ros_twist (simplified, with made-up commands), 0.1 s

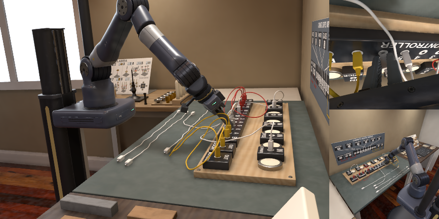R 658 -156 887, 52 29 -80, -48 88 0, 12. Base. Camera 815 -1194 1187, -34 91 -22, 94 33 -7

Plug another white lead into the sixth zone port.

twist: {linear: {x: 0.001, y: -0.001, z: -0.030}, angular: {x: 0.00, y: 0.00, z: 0.00}}
gripper: {position: 0.000}
cmd_vel: {linear: {x: 0.000, y: 0.000}, angular: {z: 0.00}}
